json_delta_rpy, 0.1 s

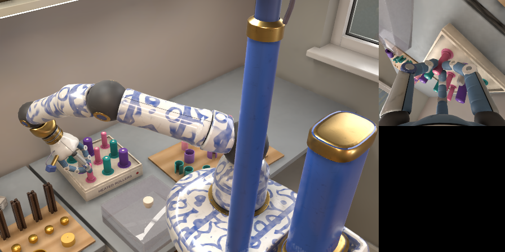R 539 168 874, -24 -43 -87, 97 -4 -25, 12, tips 0 -17 146, 8 4 143, -13 9 145. Base. Camera -419 674 1750, 58 -59 -56, -70 -71 2

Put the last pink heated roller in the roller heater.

{"arm": {"position": {"x": 0.0, "y": 0.1, "z": -1.0}, "grip": 0.10, "thumb": {"thumb_x": 0.0, "thumb_y": -1.0, "thumb_z": 0.1}}}
